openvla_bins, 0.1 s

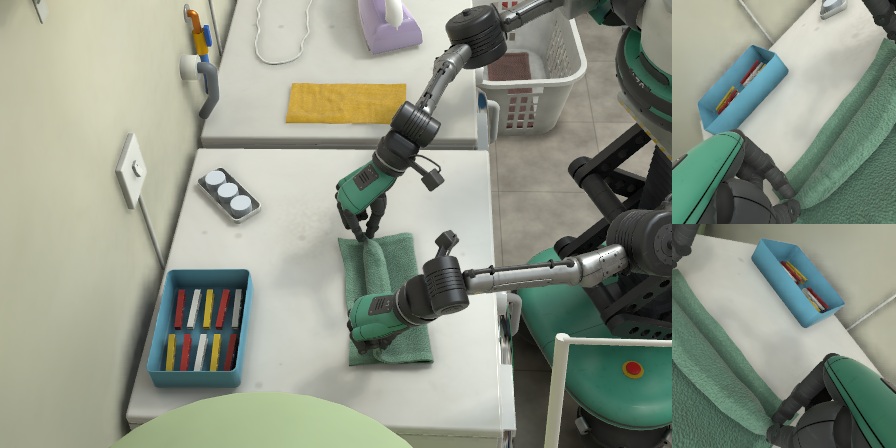R 49 17 1498, 7 67 74, -92 33 -21, 0, tips 16 39 125, 16 54 126, 6 45 63, -10 43 56, -22 42 51. L 64 183 1350, 6 67 74, 95 18 -24, 0, tips 16 -39 123, 17 -55 124, 7 -45 62, -10 -43 56, -22 -42 51. Camera 1166, -7 -67 -74

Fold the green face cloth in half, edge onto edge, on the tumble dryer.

135 121 121 129 128 128 1 128 128 128 128 128 128 128 128 128 128 128 128 128 128 128 135 121 120 128 128 128 1 128 128 128 128 128 128 128 128 128 128 128 128 128 128 128
